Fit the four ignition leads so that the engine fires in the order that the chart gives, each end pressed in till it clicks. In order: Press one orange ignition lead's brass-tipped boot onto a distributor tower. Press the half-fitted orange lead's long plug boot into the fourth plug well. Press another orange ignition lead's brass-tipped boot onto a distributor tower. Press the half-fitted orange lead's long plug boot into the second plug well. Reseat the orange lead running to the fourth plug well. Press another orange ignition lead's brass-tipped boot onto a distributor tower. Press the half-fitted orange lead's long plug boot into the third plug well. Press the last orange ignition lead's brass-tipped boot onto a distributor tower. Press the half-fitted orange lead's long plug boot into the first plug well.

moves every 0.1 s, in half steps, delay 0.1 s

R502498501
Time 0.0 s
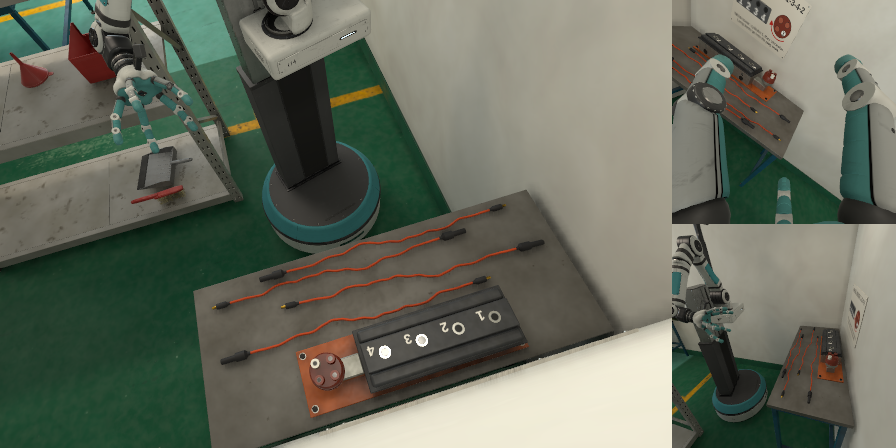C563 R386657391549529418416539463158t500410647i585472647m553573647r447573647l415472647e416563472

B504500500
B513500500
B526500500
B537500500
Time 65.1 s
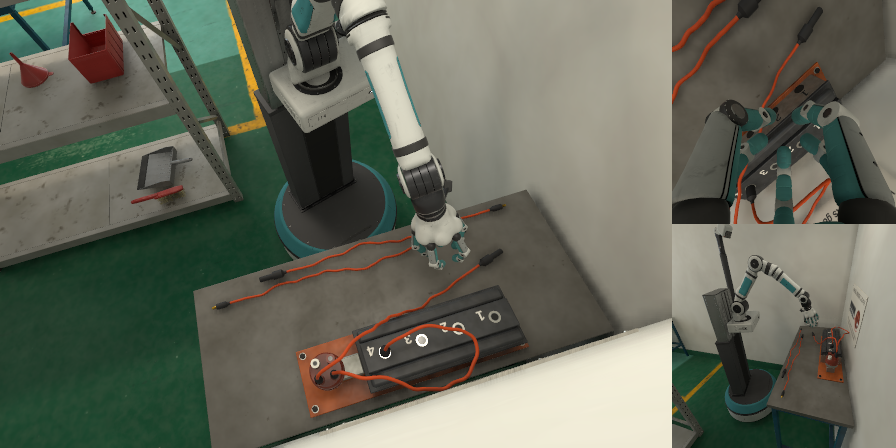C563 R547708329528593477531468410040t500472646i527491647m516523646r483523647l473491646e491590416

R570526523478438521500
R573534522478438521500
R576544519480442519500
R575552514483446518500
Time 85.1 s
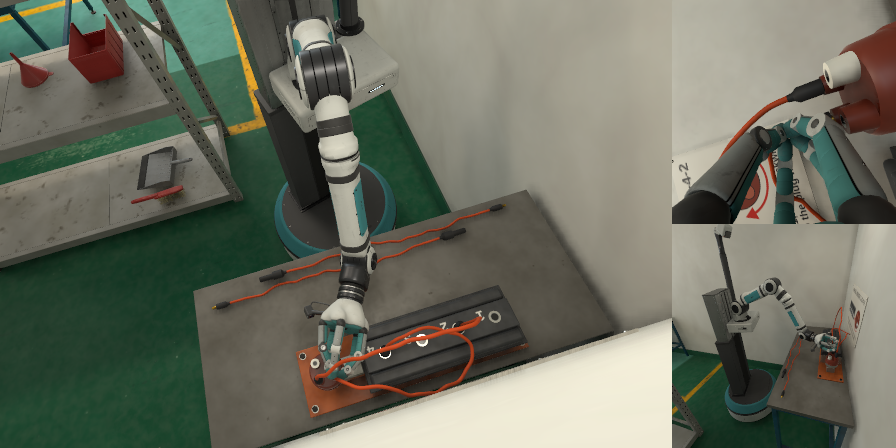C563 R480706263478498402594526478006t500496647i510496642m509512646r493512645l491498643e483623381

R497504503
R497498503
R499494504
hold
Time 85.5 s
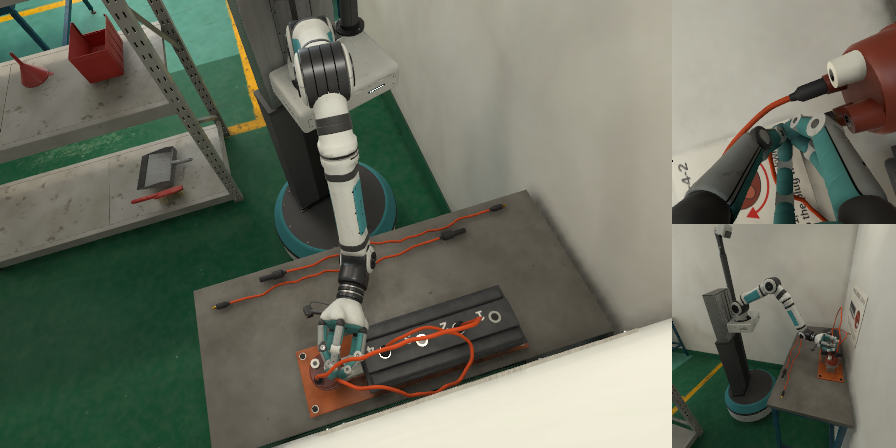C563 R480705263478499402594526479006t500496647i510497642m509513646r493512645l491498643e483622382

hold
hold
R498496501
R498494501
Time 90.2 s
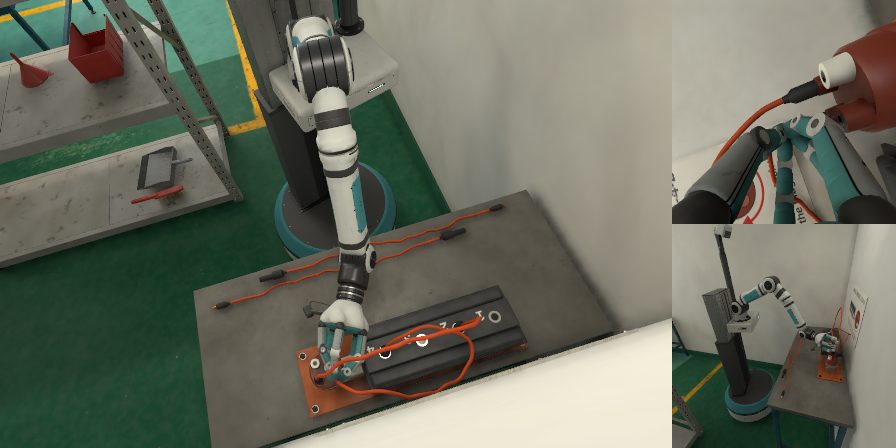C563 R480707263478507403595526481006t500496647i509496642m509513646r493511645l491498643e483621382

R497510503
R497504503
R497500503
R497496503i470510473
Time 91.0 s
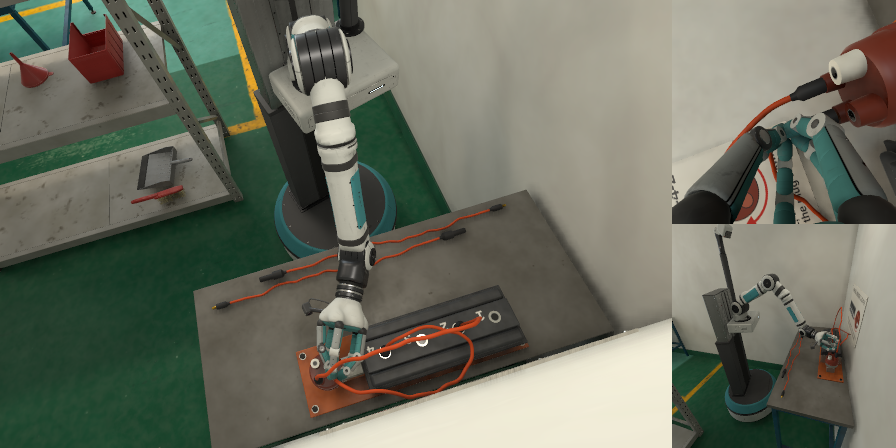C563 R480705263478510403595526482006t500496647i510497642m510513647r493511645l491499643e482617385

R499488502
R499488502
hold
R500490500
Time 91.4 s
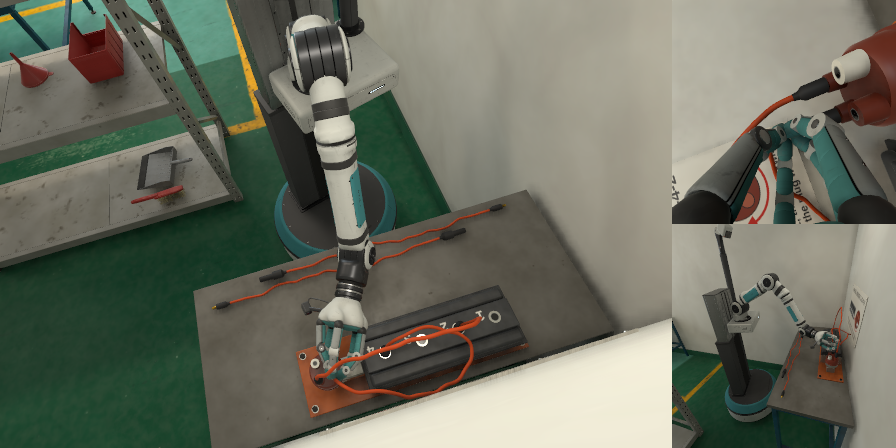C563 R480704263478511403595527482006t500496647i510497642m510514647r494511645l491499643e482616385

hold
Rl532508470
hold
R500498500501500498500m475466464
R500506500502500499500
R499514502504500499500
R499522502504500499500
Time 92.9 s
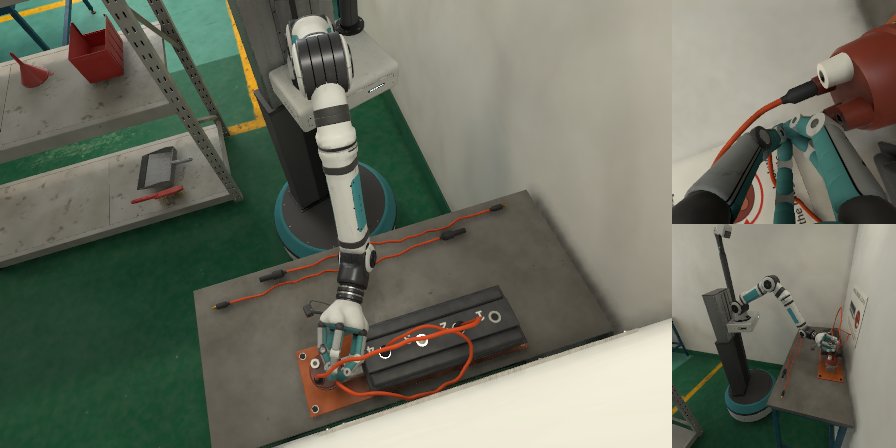C563 R480707263478510403595526481006t500496647i509496642m510513647r493511645l491499643e483620383

hold
R496542505
R496532505
R498518506
R499508504
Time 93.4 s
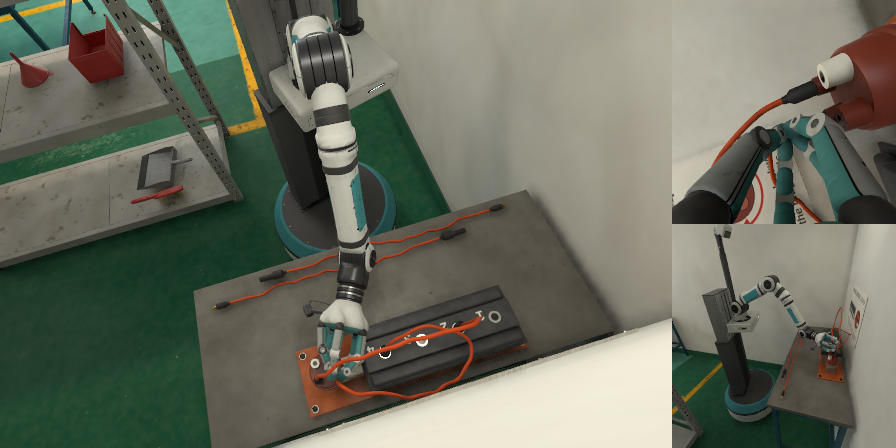C563 R480707263478511403595526482006t500496647i509496642m510513647r494511645l491499643e482619383

R497502503
R497502503
hold
hold
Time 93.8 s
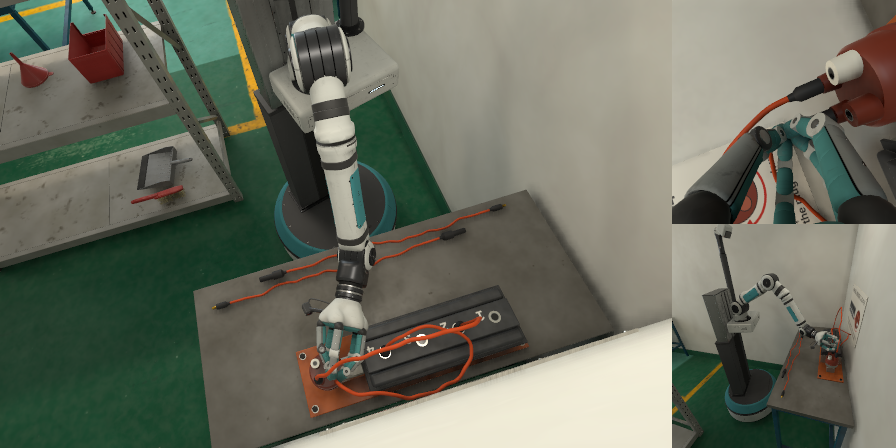C563 R480705263478513403595526482006t500496647i509497642m510513647r494511645l491499643e482617385

R499500504
R499494504t500530474i470510474m476467465r520471469l532508471
R499494502t500520483i478508483m480474475r515477479l524506481
R499496502t500501495i495502497m492489491r504492494l506500496
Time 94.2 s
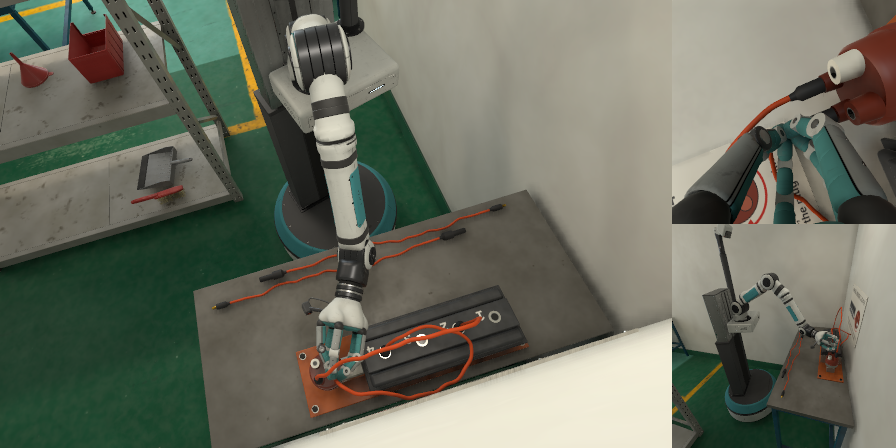C563 R480705263478514403595526483006t500496647i509497642m510513647r494511645l491499643e482616385

Rt500486500i508498504m500501499r496504502l492496503
Rt500484500i510498505m502503499r495506502l489495503
Rt500484501i511499506m503505501r493508504l489497504
Rt500493501i511499505r493507503l494498502
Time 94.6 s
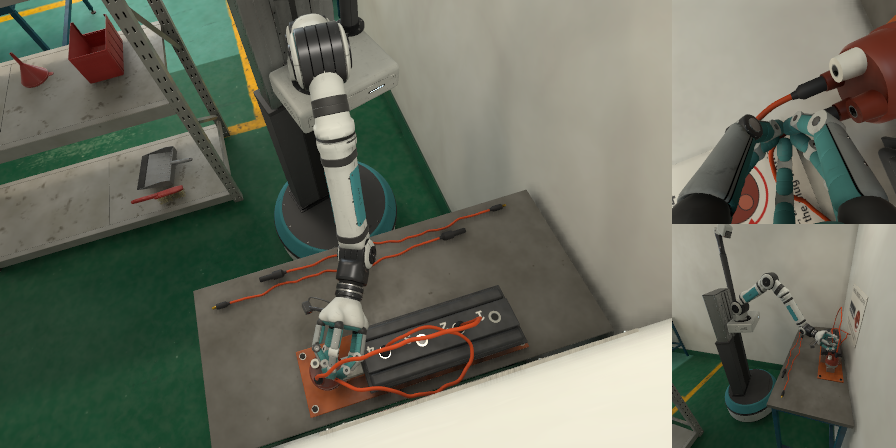C563 R480704263479514403595526483017t500483646i513495644m510514646r492513645l484494645e482615386

Rt500499500i511499504r495505502l499500500
Ri511499504m500501500r499501500l501501500
Ri512499505m500499500r501499500
Rt500501500i512499505r502498499
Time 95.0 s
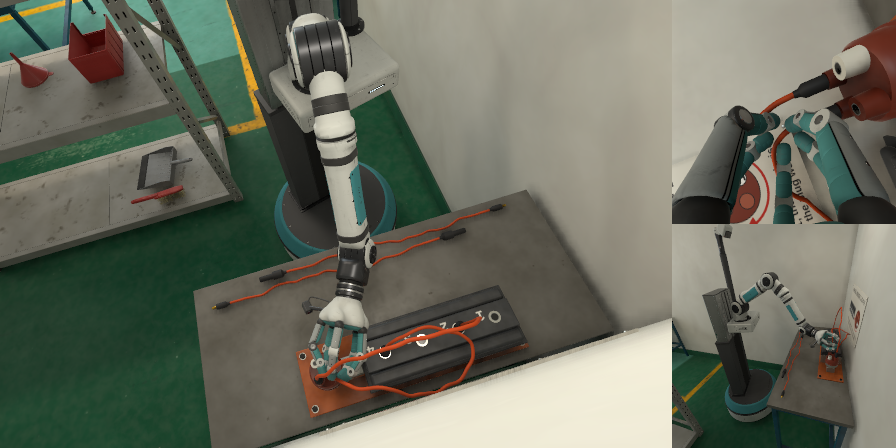C563 R480703263479514403595526483026t500479646i517494645m512517647r487518647l481494647e482615386

hold
Ri511499504
Ri511500504r501498500
R494510498
R493516496t500501500i504501502m499499500r501498500l502500500
R493514496i499502499m499499499r501498499l502500499
Rt500506497i486504493m494492495r506492495l510503495
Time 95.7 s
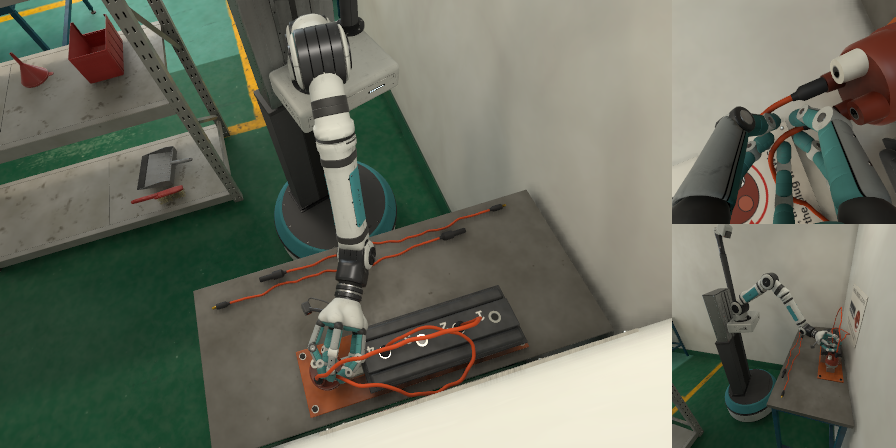C563 R480705263479514403595526483023t500480646i524493649m512516647r488516647l481494647e482616385

Rt500513493i476507487m488484489r512484489l519506489
Rt500518489i472508482m485479483r515479483l525508483
Ri477508484m487482485l520507486
Rt500494505i507499504m506507505r494509506l491497505
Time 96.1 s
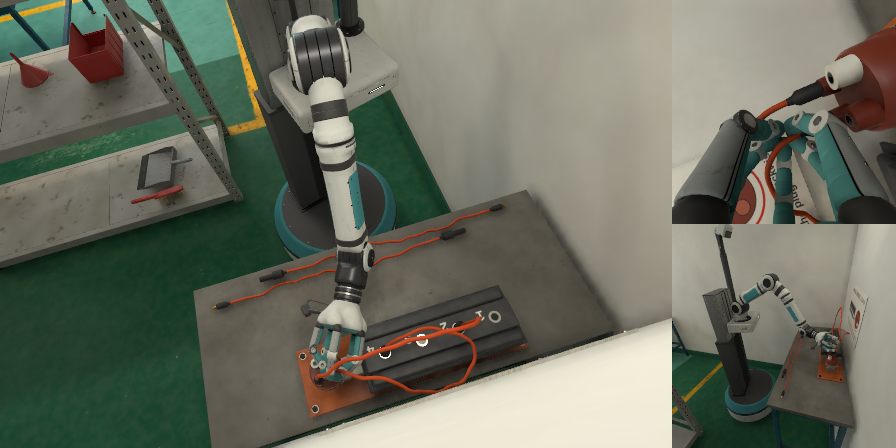C563 R479706262478514403595526483003t500490642i512495643m505508642r495506641l491497642e482617385

Rt500495505
hold
Rt500502501r497504502
Rt500504501
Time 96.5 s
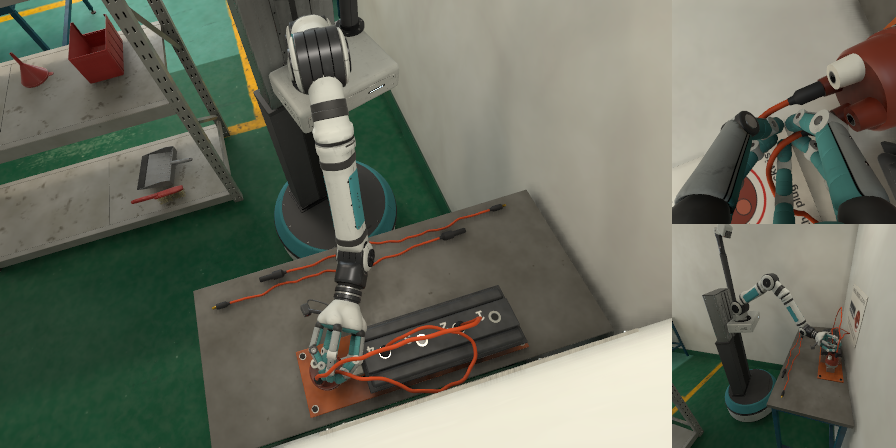C563 R479705262478514403595526483016t500486646i517494646m510514646r490514646l484495646e482616385

Rt500504500i501500500
Rt500505500
Rt500505500
Rt500505500
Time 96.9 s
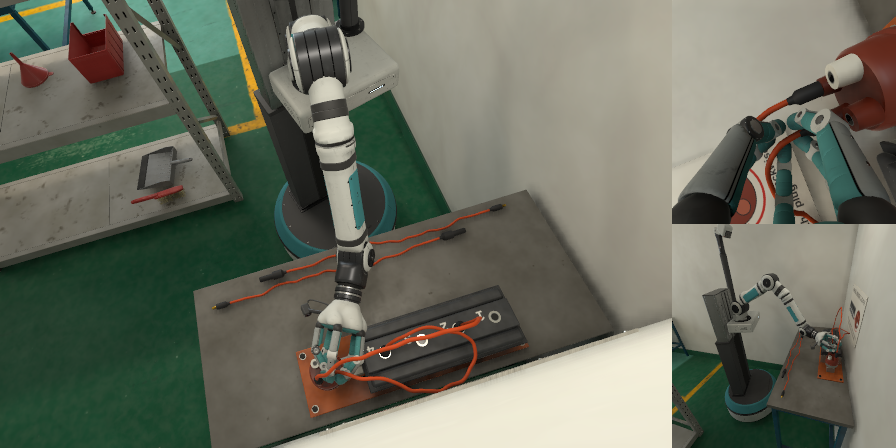C563 R479706262478514403595526483015t500490647i518494647m511515647r490515646l483494646e482617385

Rt500502499i496501499m498497499r502497499l503501499
Rt500509494i485505492m490487492r509487492l515505492
Rt500501500i499500500m499499500r500499500l501500500
Rt500502501i499501501m499499501r500499501l501500501
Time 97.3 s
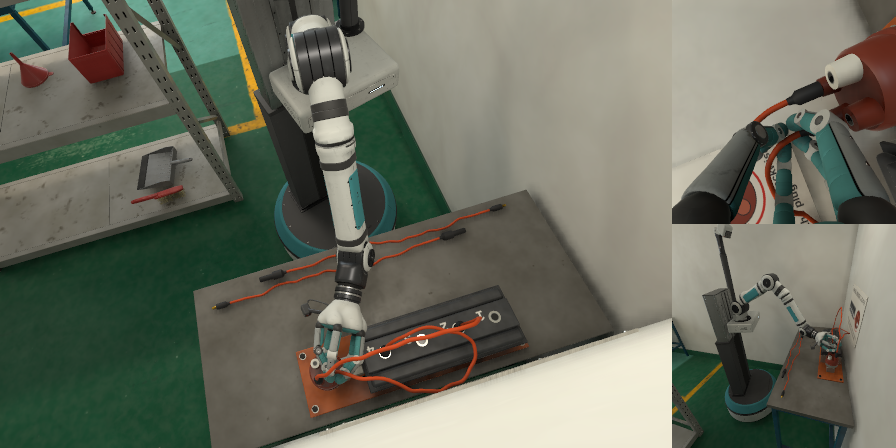C563 R479706262478514403595526483006t500496645i515495645m509512645r492512645l486496645e482617385

Rt500496502i504499502m503503502r499500503l501500502
Rm502502501r501499502
Rr502497500l504501500
Rr503496500l505502500
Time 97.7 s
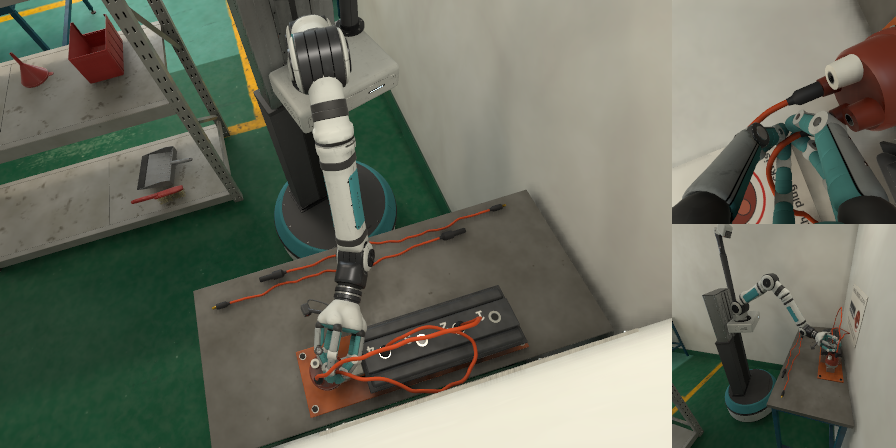C563 R479706262478514403595526483007t500494646i517495646m510513646r492510647l486496647e482617385

Rr503496500l506502499
Rr503496500l507502499
Rr504494501l509503500
Rr504494501l509504500
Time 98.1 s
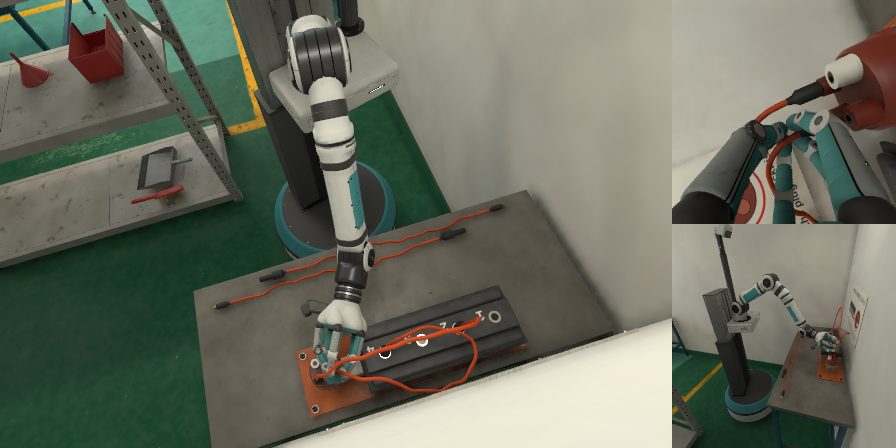C563 R479706262478514403595526483006t500493646i517494647m510513646r495508648l488495649e482617385

Rr505493499l511504498
Rr504493497l512504496
R501498504t500506497i491503496m495493496r508488493l517506491
R500500506t500518488i475508484m485480484r518473478l533512476
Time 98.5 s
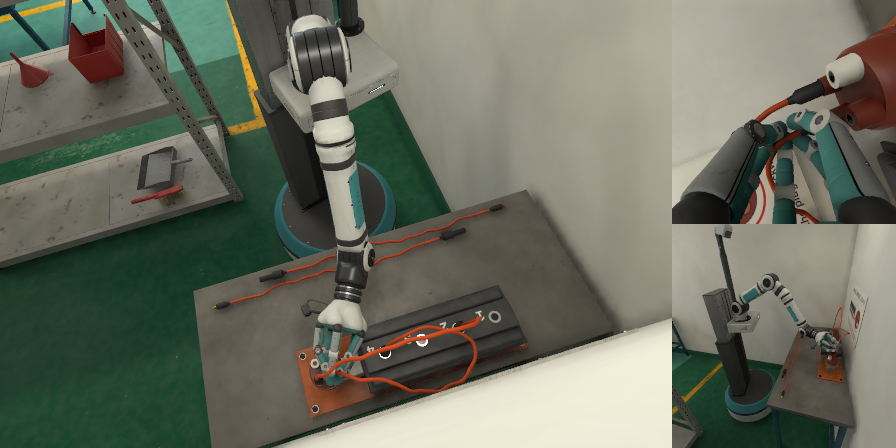C563 R479706262478514403595526483006t500492647i518494647m510513647r497507651l489496652e482616385

R502500509t500503500i497502500m498498501r500496499l507503497
R502500509t500498501i502500501m500502502
Rt500510494i486506492m492490493r511482488l524507486
Rt500523483i471511477m482476477r523464469l544514468
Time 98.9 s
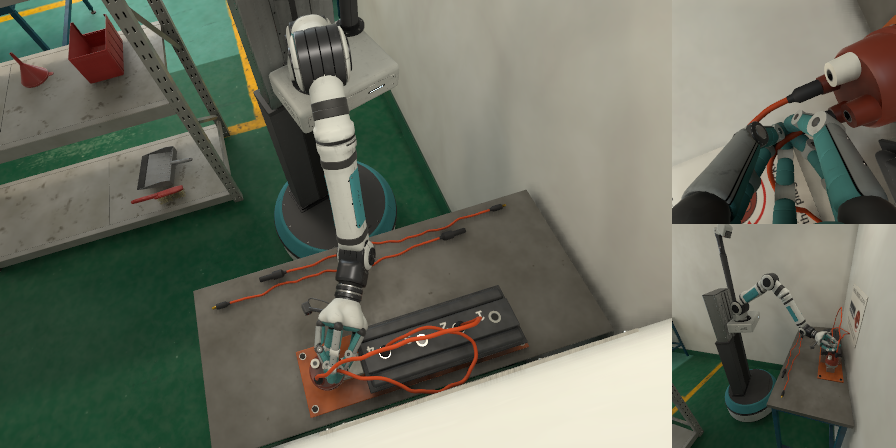C563 R480706263478514403595526483003t500493647i515493647m509510646r497508651l489496652e482616385

Rt500530476i462514465m477470466r529457454l552517453
Rt500528477
Ri466513468r527460456
R499502504m477473468
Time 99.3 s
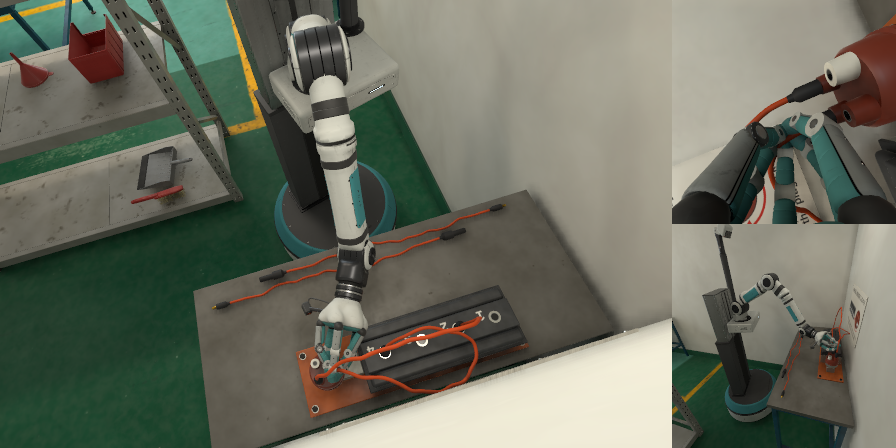C563 R480705263478514403595526483000t500496645i511494644m508507644r499504649l492498651e482616385

R499504502
R498508501m478474469
R498512501
R498516501
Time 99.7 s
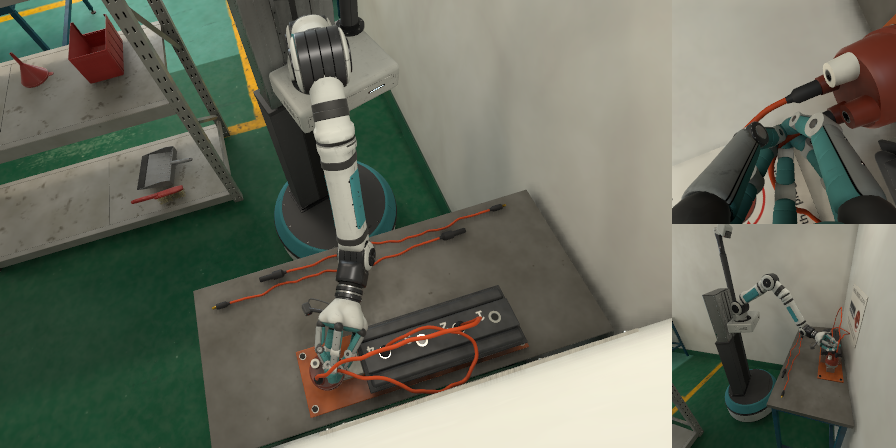C563 R480706263478513403595526482000t500496645i510494644m508506644r499505650l492498651e482617385

R499518502
R499518504
hold
R497512503
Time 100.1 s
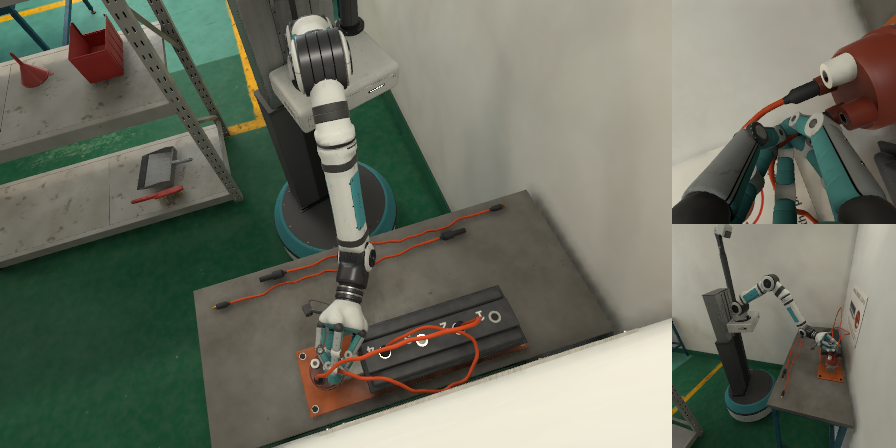C563 R480707262478513403595526482000t500496645i510494644m508506643r499505650l492498651e482618384

R497504503
R497500503
R497498503
hold
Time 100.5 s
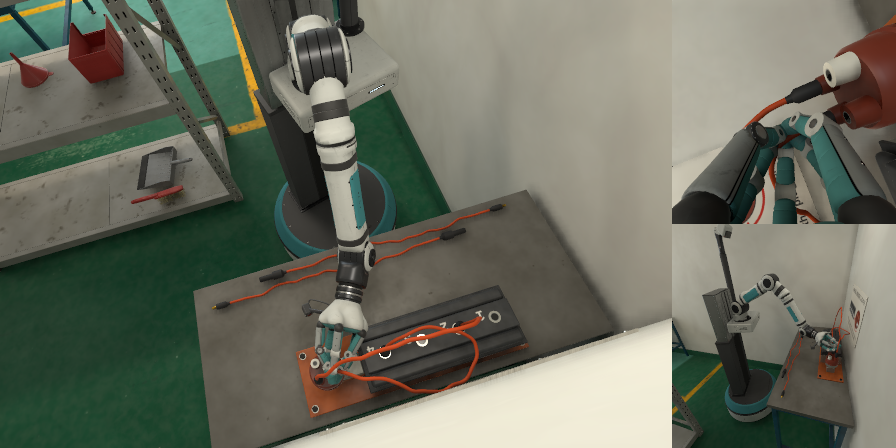C563 R480706262478514403595526483000t500496645i510494644m508506643r499505650l492498651e482617385

R497500503
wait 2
Rt500526478i468513470m478475471r526460458l547514459
Rt500515487i477510481m484483482r517472474l536511472
Rt500495498i497504496m496500497r502493491l510502489
Rt500481502i510499502m505511503r488513499l486495497
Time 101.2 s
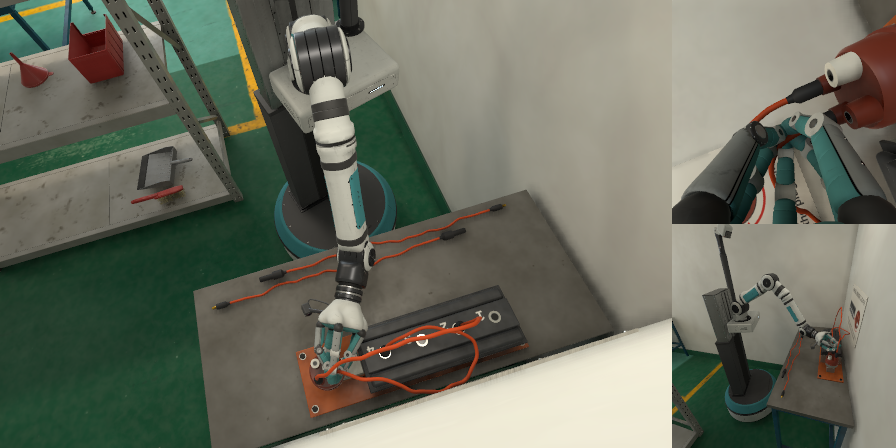C563 R479706262479514403595526483000t500496644i510494644m508506643r499505649l492498651e482617385

Rt500480503i513499503m506513504r484517500l481494498
Rt500482504i513500503m507513504r488514499l487496497
Rt500494501i510500502m504506502r494507499l494498499
Ri503500501m501501500
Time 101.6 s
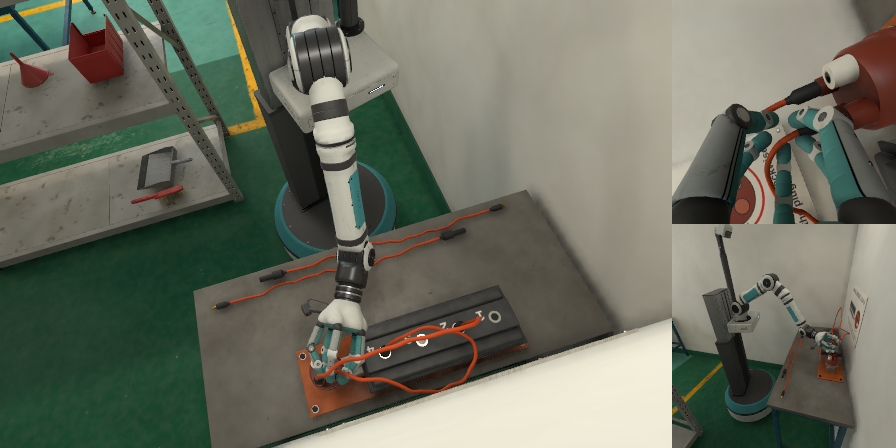C563 R479706263478514403595526483031t500476647i522493646m514519647r486518647l478493647e482617385

Rt500501500i500501500
Ri498501500
hold
hold
hold
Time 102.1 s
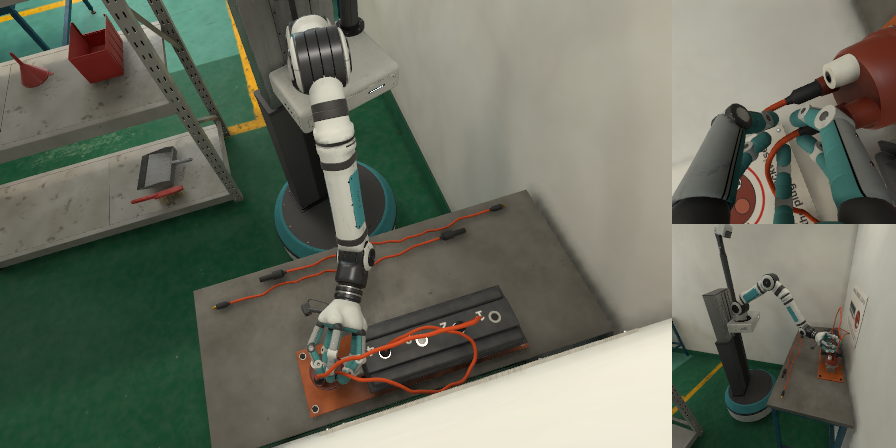C563 R479706263478514403595526483031t500477647i523493647m514519647r486519646l478493647e482617385

hold
hold
R499500502
hold
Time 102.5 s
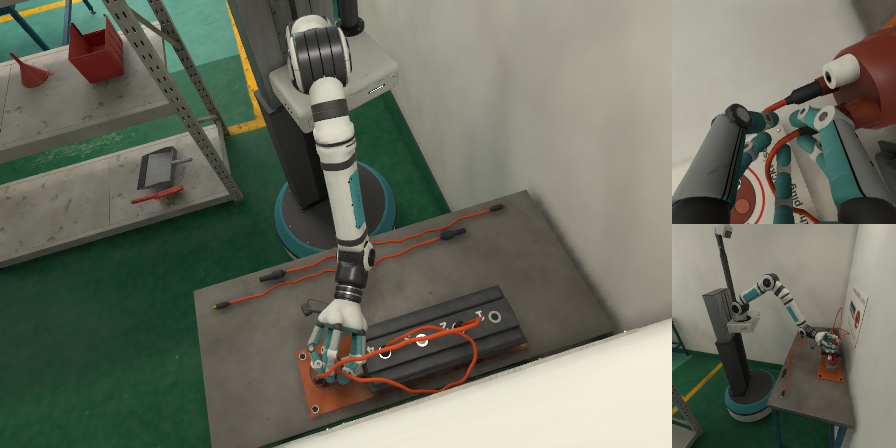C563 R479706263478514403595526483031t500477647i522493647m514519647r486519646l478493647e482617385

hold
R500496506501502498500
R505490528504504493500t500496500i504499500m502503500r498503500l496499500
R508484554506508485500t500495500i506498500m503504500r498504500
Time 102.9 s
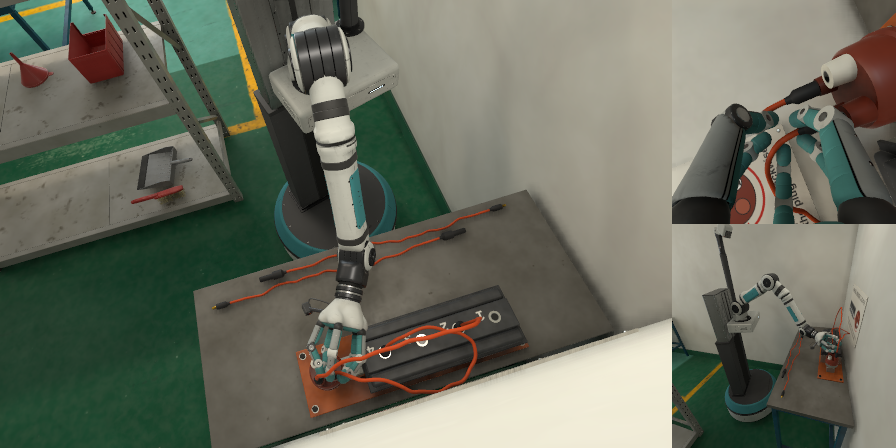C563 R479706264478515404595525482031t500477647i522493647m514519647r486519646l478493647e482616385

R505472578509516475500t500496500l496499500
R497468588511524466500i503499500
R485470583508532457500i501500500
R477478570506540450500i499500500
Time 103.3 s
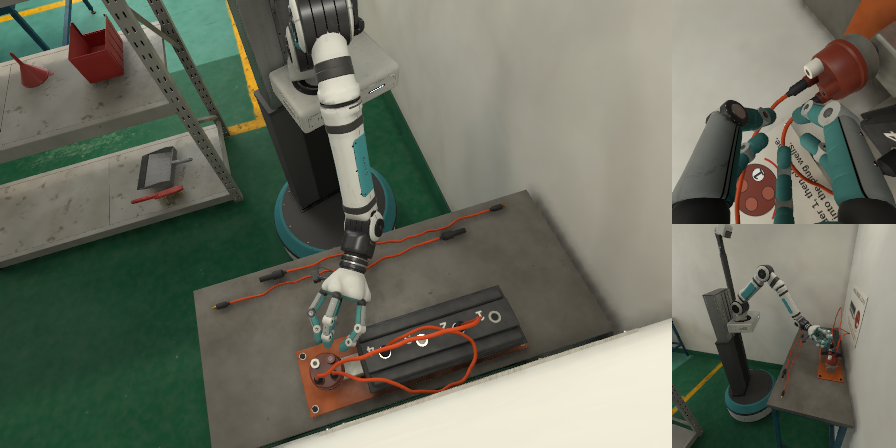C563 R479701281469527409595506470040t500472647i527491647m517523647r484522646l474492647e484604395

R470486558504542447500
R468488549502544447500
R464490546500546446500
R463494544498546446500
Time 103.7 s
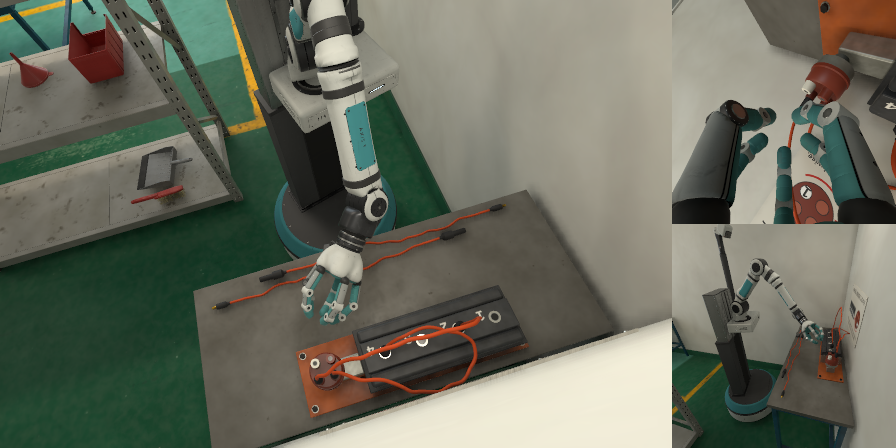C563 R472698295455547424572468438040t500472647i526491647m517523647r484523646l474492647e482593408

R462498539496546447500
R461498537495546451500
R459500536495546451500
R459502536493546450500
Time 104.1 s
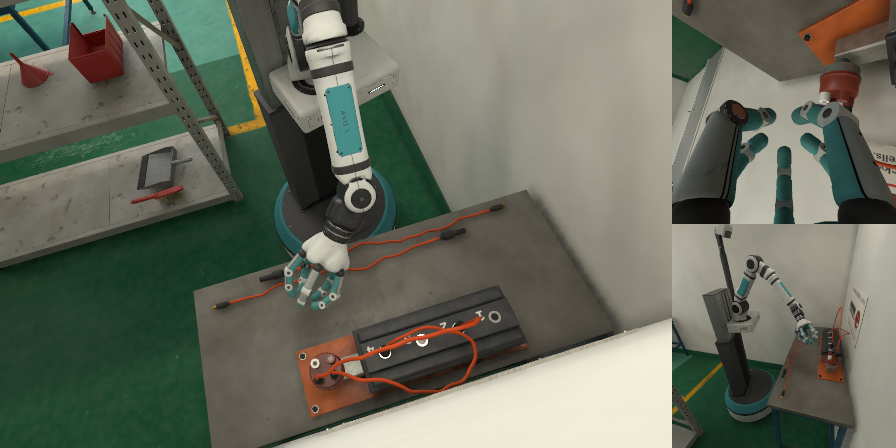C563 R464699303452560436535447423040t500472647i526491647m517523647r484523646l474492647e479589413

R455504535492548452500
R455506535492548454500
R456508533489548456500
R454508533489550456500
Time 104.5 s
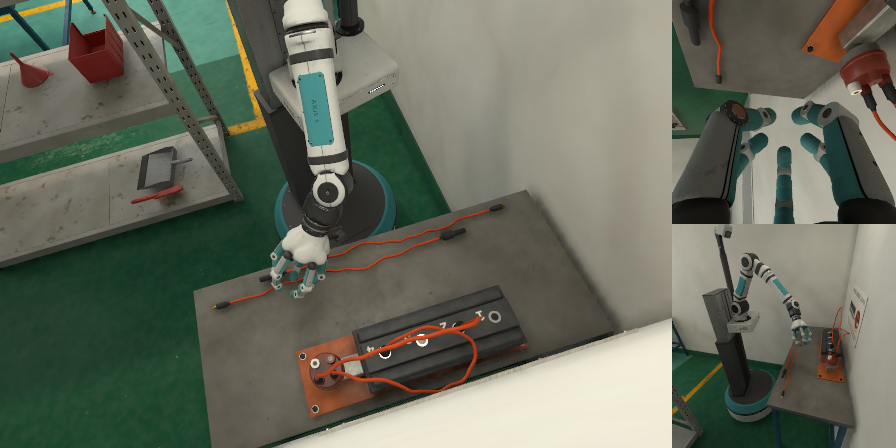C563 R454701311457575450478437425040t500472647i526491647m517523647r484523646l474492647e473586418

R452510532489552456500
R452512532489552458500
R450514532488552459500
R448516531488552461500
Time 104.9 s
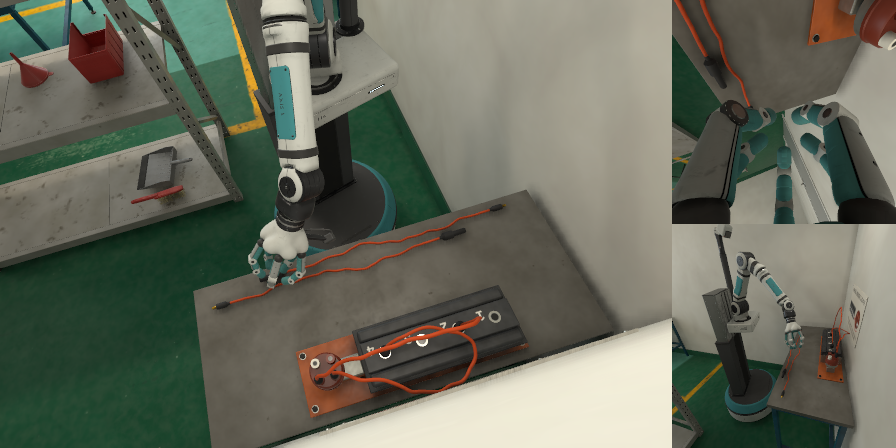C563 R445704318464583458437445445040t500472647i526491647m517523647r484523646l474492647e469584420

R448520531487554463500
R448522529487554463500
R446524529489556466500
R444526530489556466500
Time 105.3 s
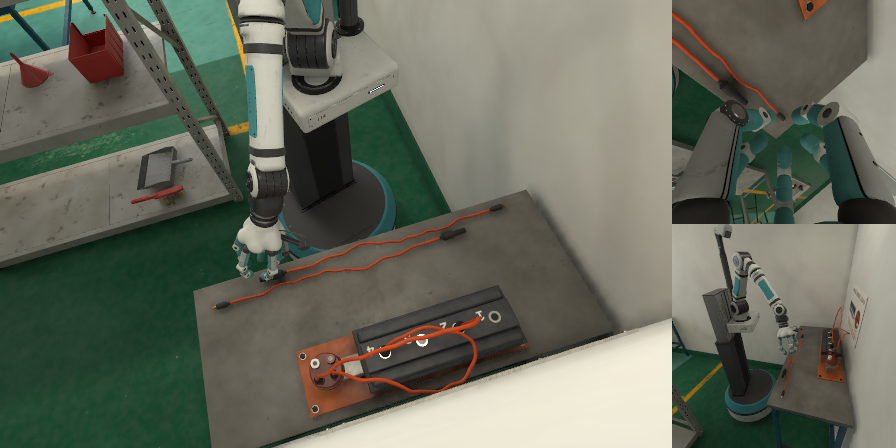C563 R433709324473589463408465483040t500472647i526491647m517523647r484523646l474492647e463584421

R444530530486556467500
R440536529488558470500
R439542525490560470500
R436550522489560472500
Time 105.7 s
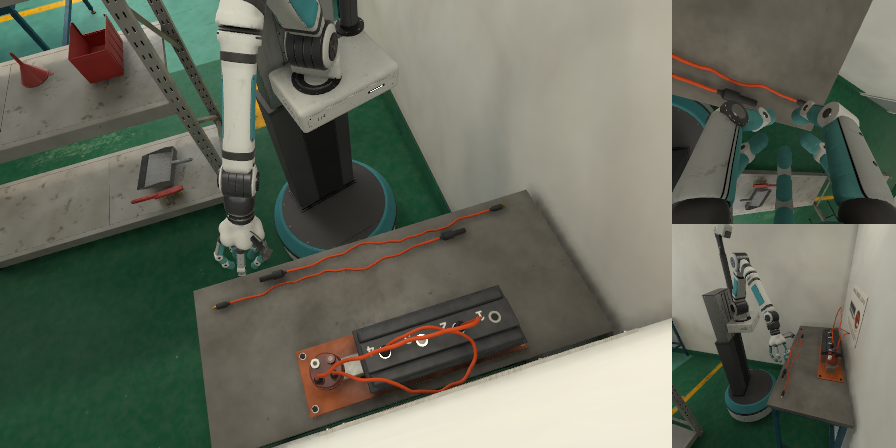C563 R419718331480592466406493534040t500472647i526491647m517523647r484523646l474492647e455587418

R437562518490554475500
R441570511493548479500
R456566500498534485500
R477554494500520492500
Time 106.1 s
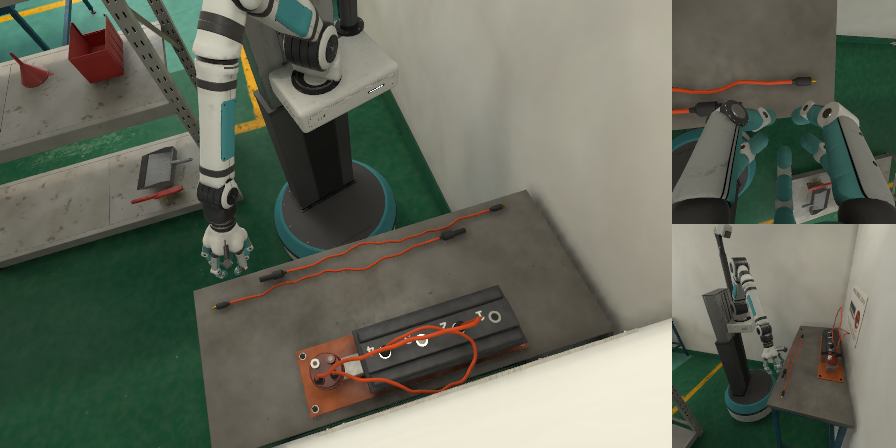C563 R407731333483593468423508564040t500472647i526491647m517523647r484523646l474492647e447592412

R491528495499510496500
R498506499
hold
hold
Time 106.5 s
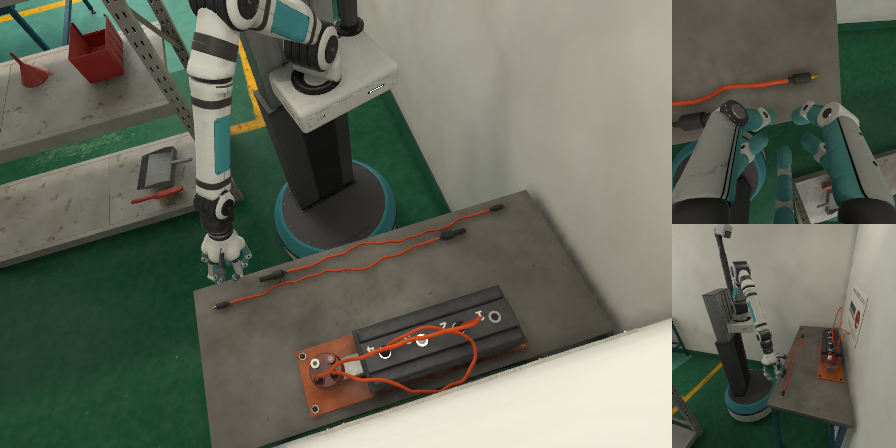C563 R405737332484594469428511569040t500472647i526491647m517523647r484523646l474492647e443597407

hold
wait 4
R504506487504506495500
R504514470509516490500
R504520462514526485500
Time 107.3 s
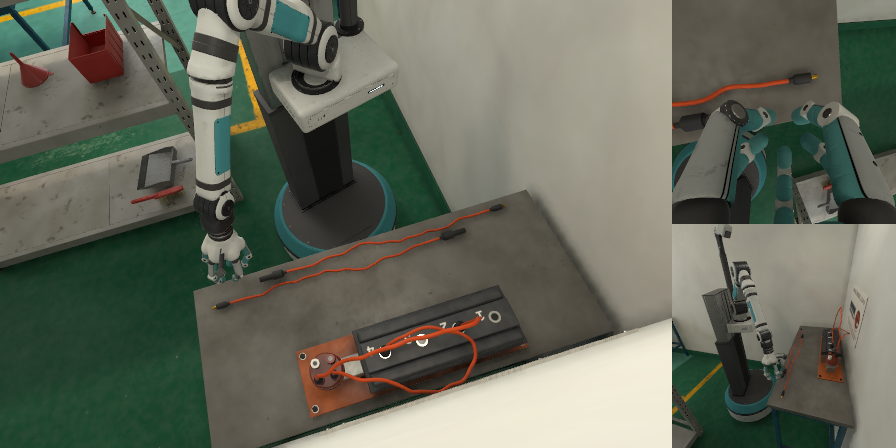C563 R405737330485594470429511570040t500472647i526491647m517523647r484523646l474492647e443598406

R503518457515532481500
R503518457518536480500
R505522460521538483500
R505532460523538485500
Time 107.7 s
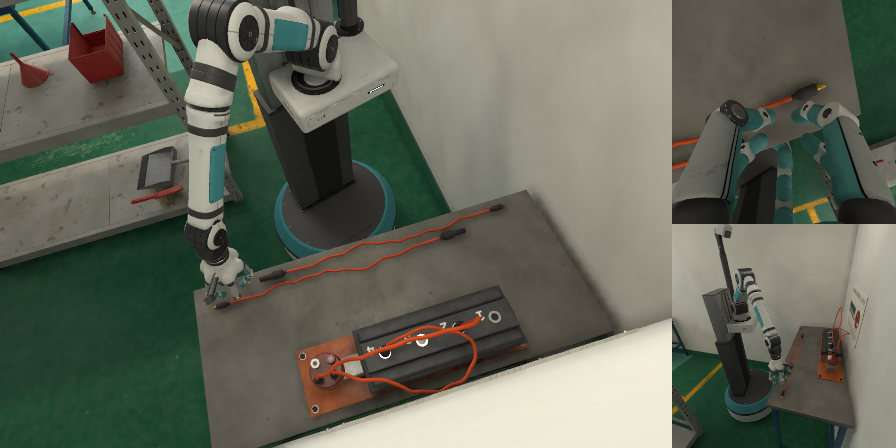C563 R406742321493599485449509586040t500472647i526491647m517523647r484523646l474492647e441608396

R504540464520534487500
R501538480512520493500
R501530496
R501522504
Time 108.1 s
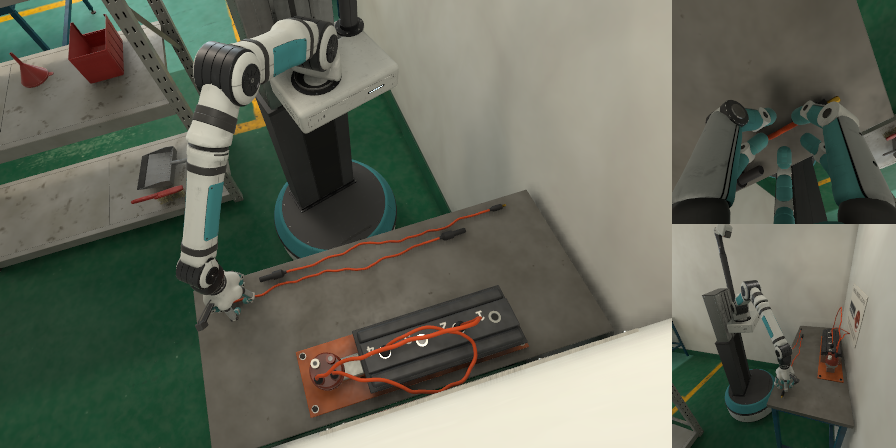C563 R407751314500600501472499596040t500472647i526491647m517523647r484523646l474492647e438623386

R501516504t500502500i498501500m499499500r500499500l502500500
R499508502t500505500i495502500m497496500r502496500l505502500
Rt500508500i492503500m495493500r504493500l508502500
Rt500505500i495501500m494492500r506492500l505501500
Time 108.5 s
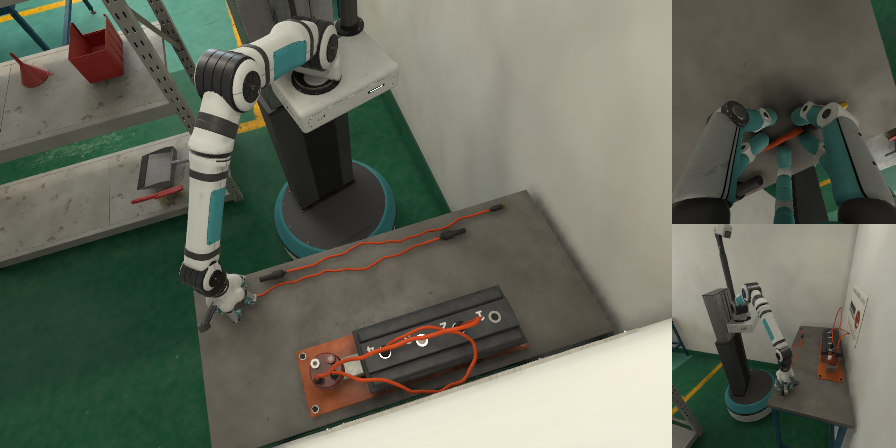C563 R407754314500600500472500596035t500475647i524492647m515521647r485521646l476493647e438625385

Rt500505500i495501500m497496500r503496500l505501500
Rt500504500i496501500m497496500r503496500l504501500
Rt500511495i484505492m491488492r509488492l515505492
Rt500521487i471510480m482475480r518476480l529510480
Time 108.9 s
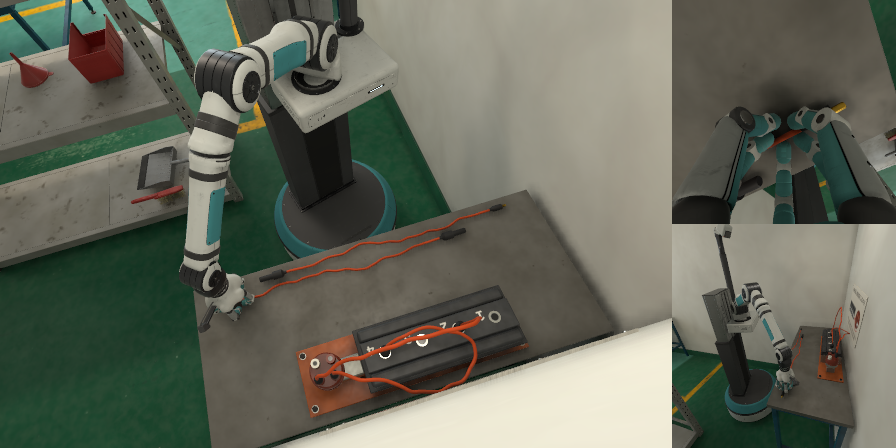C563 R407754314499600500472500596022t500481647i519494647m511516647r488515647l481494647e438625385

Rt500526481i463513469m478469469r523470469l536513469
R501502502i465513469m478471469r521472470l536513469
Rt500516488
hold
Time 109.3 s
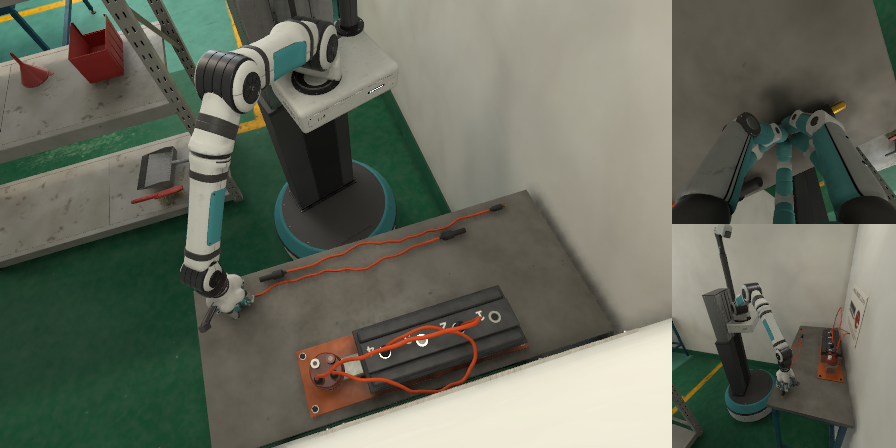C563 R407754314500600500472499596005t500494640i511493644m509510644r493510643l486494644e438625385

hold
hold
R501474502493506496500
R503444503488512492500
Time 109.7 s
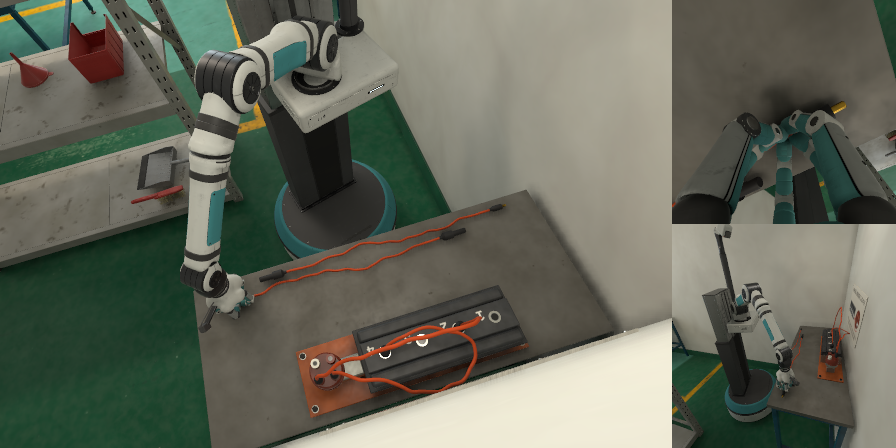C563 R408754314500600500472500596005t500494640i511493644m509510644r493510643l486494645e438623386

R512418503480518488500
R525410501476526483500
R532414496471532477500
R541422495470536475500
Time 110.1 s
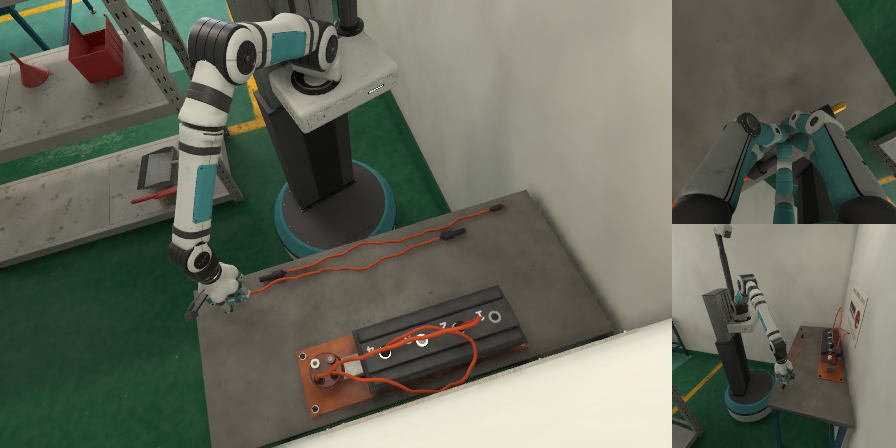C563 R410739314508599486486515598005t500494640i511492644m509510644r493510643l486494645e439612394

R548430492472536474500
R553436490473538472500m478473471
R558440487473538470500
R562442484475538470500
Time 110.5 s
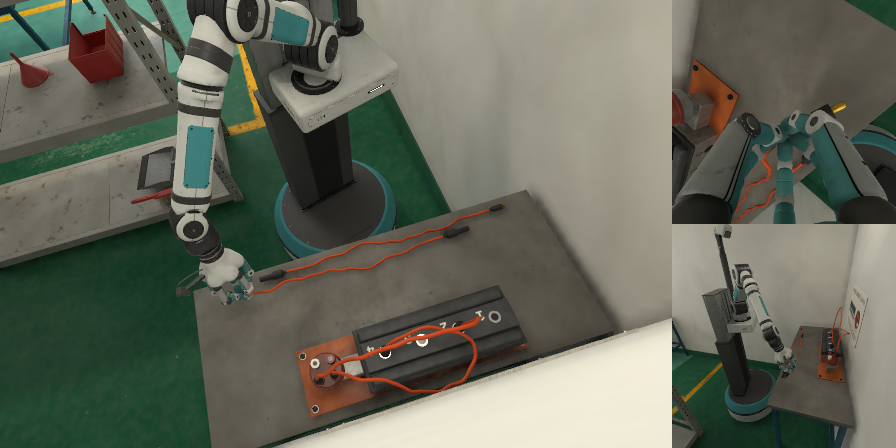C563 R421723311519590461519536591005t500494640i511492644m509510644r494510643l486495645e443599404

R567444481478538467500r518473472
R570448478479536463500
R570452473480532459500
R570458472479528457500
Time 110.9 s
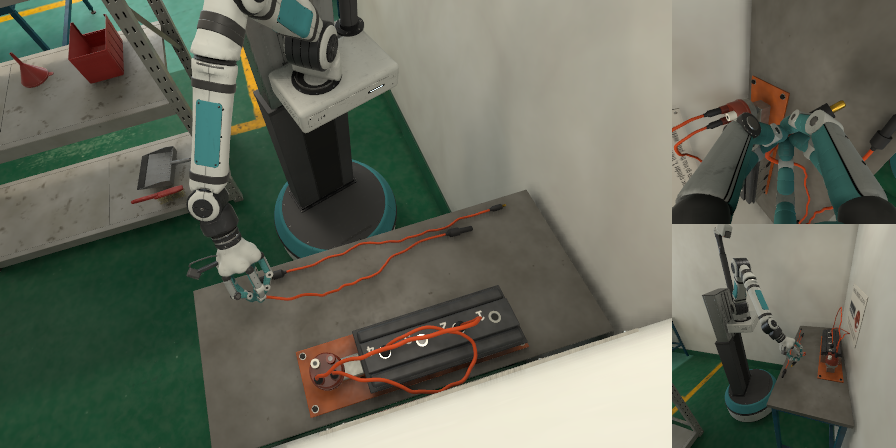C563 R436711306525576440553541574004t500494640i511492644m510509644r497510643l486496645e449592411

R568462471479524455500l535510469
R567466469480522453500
R565472466476520452500
R566476462473518453500
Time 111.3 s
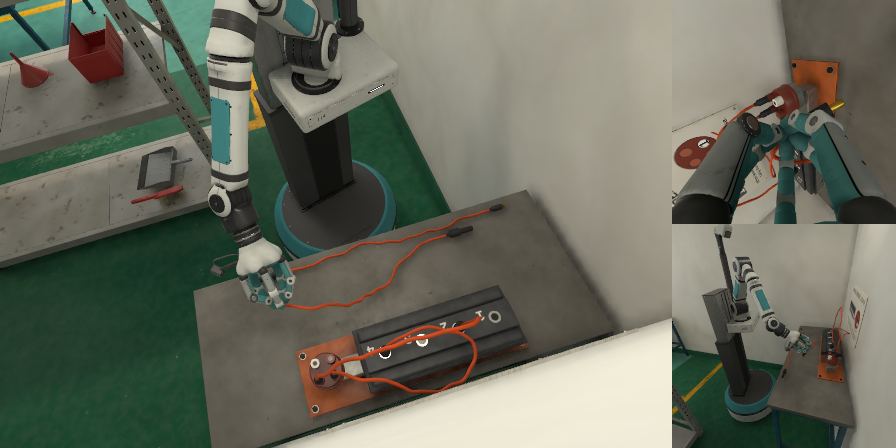C563 R452702298534556424578528556004t500494640i511491643m510509643r497509642l486496645e452592411

R566482458471518455500
R564486449468518458500
R561494438468516464500
R558502433468512473500
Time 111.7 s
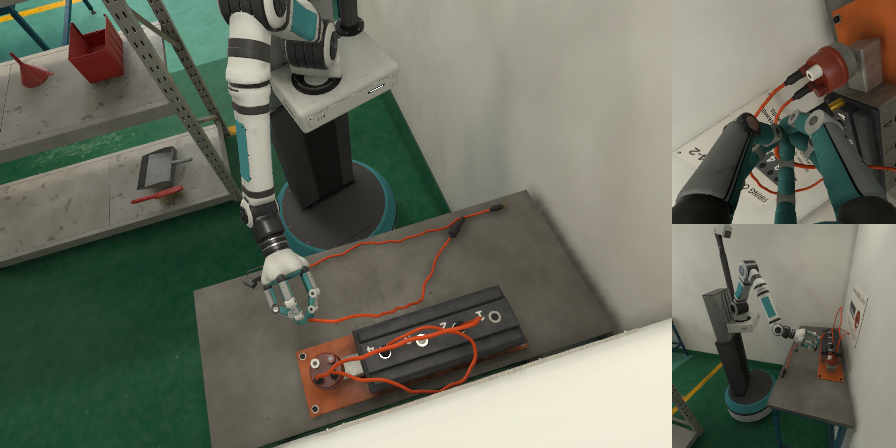C563 R467697288537526411591509540003t500493640i511491643m510508643r498509642l487497644e456598401

R544508437472510480500
R526512451479508486500
R511506474
hold
